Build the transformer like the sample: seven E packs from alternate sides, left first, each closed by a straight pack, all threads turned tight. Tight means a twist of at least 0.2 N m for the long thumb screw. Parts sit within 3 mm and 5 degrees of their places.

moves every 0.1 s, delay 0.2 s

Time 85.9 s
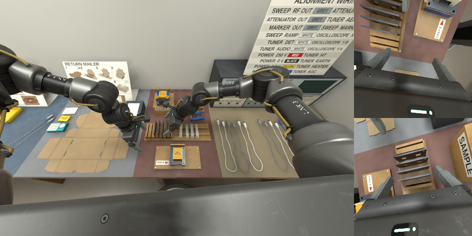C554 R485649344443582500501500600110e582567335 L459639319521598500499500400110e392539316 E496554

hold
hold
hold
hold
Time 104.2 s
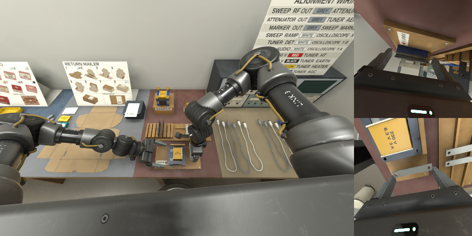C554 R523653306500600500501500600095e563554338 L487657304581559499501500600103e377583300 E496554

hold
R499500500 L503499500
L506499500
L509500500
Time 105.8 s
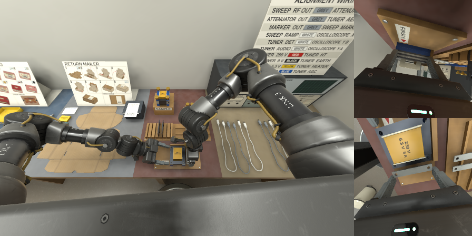C554 R520654303500600500501500600095e560555338 L491657304581559499501500600078e380584301 E496554

R494501500500501500500 L492493500496496502500
R489503500 L483484500490492505532
R490503501500501500500 L472476502480483508500
R494502501 L466473503470474511500e482458499
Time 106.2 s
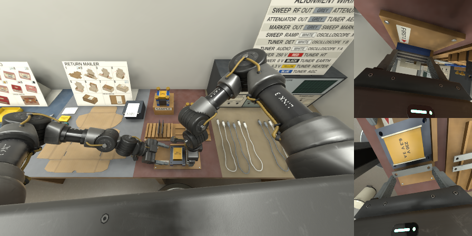C554 R518655303500600500502500600095e557555337 L489655304579561500497504600078e377580300 E496554

R498501501 L469476505465467512500e488458502
R500501500500500500510 L474481507464463512500e493464503
R500501500500501500508 L477486507464461511500e498470504
L480489508465459511500e502470508
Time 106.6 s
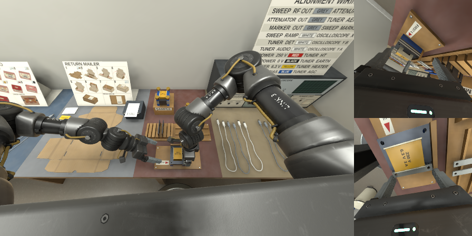C554 R516656304500600500502500600095e556556337 L476645306569572501456541580110e371565301 E496554

L483492509467457511500e508475510
R501501500 L486494509469456511500e509477511
R506505500500499501500 L488495509471455511500e512479512
R510509500500498501500e508504500 L489497510473454512500e516479514
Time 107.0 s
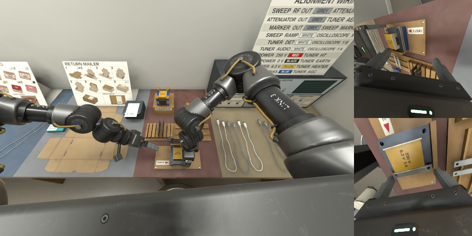C554 R516656304500600500503500600103e557557337 L468641309556583500418556514110e374554304 E496554

R508509500e507508500 L490498511475453512500e518480517
R503507500500499500460 L490500510477452512500e522482516
R500504500500500500460 L491499511480451512500
R500502500500500500460 L492500510483452512500
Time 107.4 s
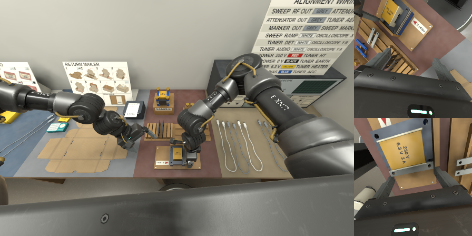C554 R519660304500600500501500600103e559559337 L463639313541591500427533441110e380546310 E496554

R500500500500500500461 L493500509486457510500
L495500507489464508500e519491510
L497500505493474506500
L497500503496483505500
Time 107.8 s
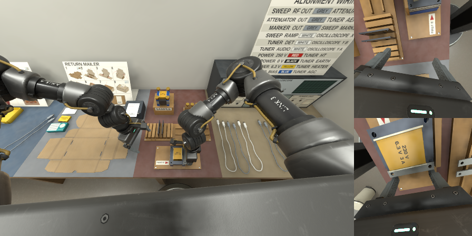C554 R519660304500600500500500600064e559560337 L460639318526597500478506403110e389541315 E496554

R496500499 L499500502498491502500
R491500499
R492500500
R495500500
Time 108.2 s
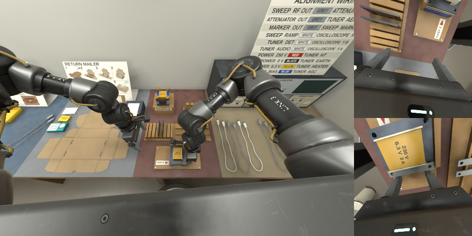C554 R518660304500600500500500600060e558560337 L459639319521598500500500400110e391540316 E496554

hold
hold
R502500500
R504500500
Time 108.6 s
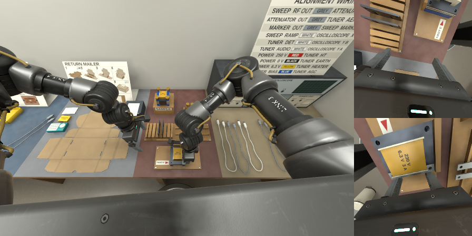C554 R516660304500600500500500600060e557560337 L459639319521598500499500400110e391540316 E496554

hold
L500500500
hold
hold
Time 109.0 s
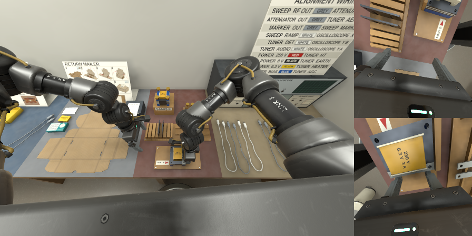C554 R517660304500600500500500600060e558560337 L459639319521598500499500400110e391540316 E496554

R502490500500500501500
R503480503500500503540
R496469512500500507540
R486465523500500512540
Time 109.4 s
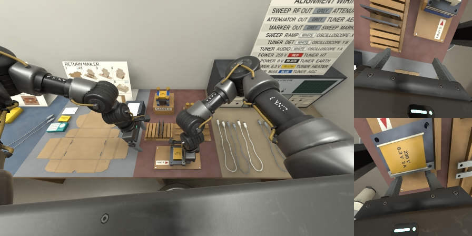C554 R518657304499600500500500600060e561557337 L459639319521598500499500400110e391540316 E496554

R473472533500500515540
R462483540500500517536e528497499 Le499500500
R456488543500500517500
R455489544500500517500
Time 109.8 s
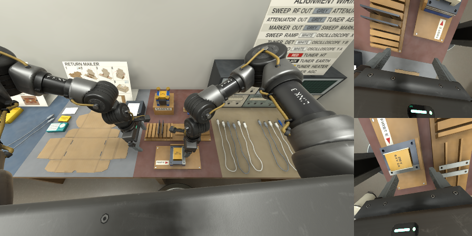C554 R509645315481598500500500600096e573550338 L459639319521598500499500400110e391540316 E496554

R455490543500500518500
R458491541501500517500
R464497535501501515500e499517499
R470504528500501513500e496518499
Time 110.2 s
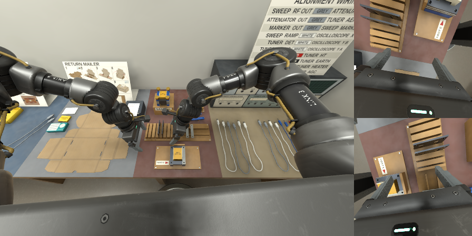C554 R491641333457590500500500600110e578556337 L459640319521598500499500400110e391540316 E496554

R480509519500500509500e499519498
R489511510501500505500e500516498
R495508503e499509499
R499503500500500501500e499502500
